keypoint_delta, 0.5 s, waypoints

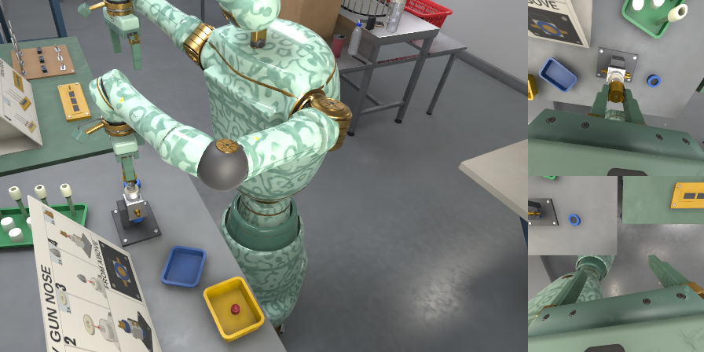R -336 507 1033, 1 100 0, -65 1 76, 110. L -267 634 703, 0 100 0, -43 0 90, 26. Base. Camera 821, 6 66 75, 100 -9 0

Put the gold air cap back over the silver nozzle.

R500500499499501501499499501 L500517500510500478488500525 B500500500
